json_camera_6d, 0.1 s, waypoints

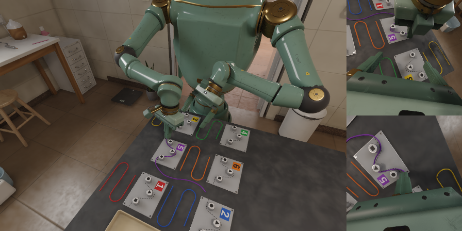R -21 78 730, -6 80 60, -69 -46 56, 0. L 80 4 740, -54 81 23, -55 -55 64, 110. Camera 1374, -4 -74 -67
{"right": {"position": [-0.021, 0.078, 0.730], "rotation": [-0.721, 0.380, -0.579, -0.690, -0.464, 0.555], "gripper": 0.000}, "left": {"position": [0.080, 0.004, 0.740], "rotation": [-0.643, -0.213, -0.735, -0.546, -0.545, 0.636], "gripper": 0.110}}

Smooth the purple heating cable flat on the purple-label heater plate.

{"right": {"position": [-0.022, 0.054, 0.717], "rotation": [-0.723, 0.381, -0.576, -0.689, -0.463, 0.558], "gripper": 0.001}, "left": {"position": [0.080, 0.004, 0.740], "rotation": [-0.636, -0.221, -0.740, -0.551, -0.542, 0.635], "gripper": 0.110}}
